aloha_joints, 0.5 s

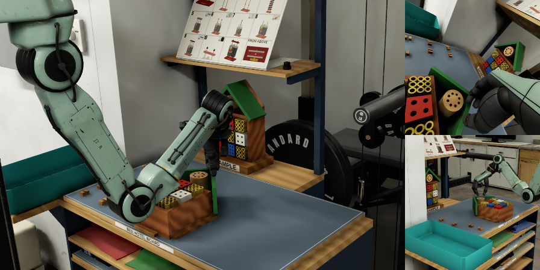R joints -17 17 112 30 -104 -40, 525 256 844, 0 0 -100, 32 95 0, 24, tips 19 35 149, 31 78 150, 8 77 150, -13 48 79. Torso joints 548. Base. Camera 24 -1225 1473, 29 90 -32, 94 -32 -6
[-0.301, 0.302, 1.960, 0.531, -1.809, -0.697, 0.21, 0.019, 0.035, 0.149, 0.031, 0.078, 0.150, 0.008, 0.077, 0.150, -0.013, 0.048, 0.079, 0.548, 0.000, 0.000, 0.000]

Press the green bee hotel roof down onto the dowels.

[-0.306, 0.277, 1.913, 0.520, -1.749, -0.730, 0.21, 0.019, 0.035, 0.149, 0.032, 0.078, 0.150, 0.008, 0.078, 0.150, -0.013, 0.048, 0.079, 0.547, 0.000, 0.000, 0.000]
